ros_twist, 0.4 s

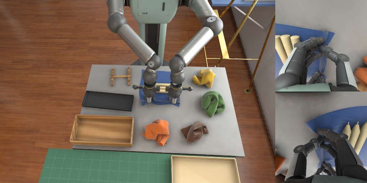R 637 -14 805, -1 0 -100, -100 2 1, 0, tips 0 -4 142, 23 0 143, 0 12 147, -23 2 143. L 639 130 804, 0 1 -100, 100 -3 0, 0, tips 0 5 142, 23 0 142, 0 -11 146, -23 -2 143. Base. Camera 1269 -16 1870, -54 -6 -84, -5 100 -4

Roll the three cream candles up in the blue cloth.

right_twist: {linear: {x: -0.036, y: -0.002, z: 0.051}, angular: {x: -0.01, y: -0.23, z: 0.01}}
right_gripper: {position: 0.000}
right_thumb: {thumb_x: 0.000, thumb_y: 0.003, thumb_z: 0.000}
right_index: {index_x: 0.000, index_y: 0.000, index_z: 0.000}
right_middle: {middle_x: 0.000, middle_y: -0.004, middle_z: 0.001}
right_ring: {ring_x: 0.000, ring_y: 0.000, ring_z: 0.000}
left_twist: {linear: {x: -0.035, y: 0.001, z: 0.052}, angular: {x: -0.01, y: -0.22, z: 0.01}}
left_gripper: {position: 0.000}
left_thumb: {thumb_x: 0.000, thumb_y: 0.000, thumb_z: 0.000}
left_index: {index_x: 0.000, index_y: 0.002, index_z: -0.001}
left_middle: {middle_x: 0.000, middle_y: 0.002, middle_z: 0.000}
left_ring: {ring_x: 0.000, ring_y: 0.003, ring_z: 0.000}
cmd_vel: {linear: {x: 0.000, y: 0.000}, angular: {z: 0.000}}
